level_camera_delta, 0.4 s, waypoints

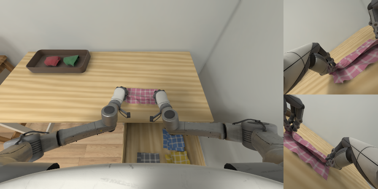R 90 657 421, -9 84 54, -13 -54 83, 0, tips 17 42 135, 26 52 135, 6 52 136, -11 51 131. L -106 652 440, 9 84 54, -14 55 -83, 0, tips 17 -41 135, 26 -55 135, 7 -54 137, -11 -51 131. Base. Head 0 56. Camera 1522, 0 83 56, 100 0 0

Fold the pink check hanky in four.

R500504491500501500501t502519494i497491497m500495498r500500500 L501503491501501500500t502482494i498509497m498507497r500500500 B500500500
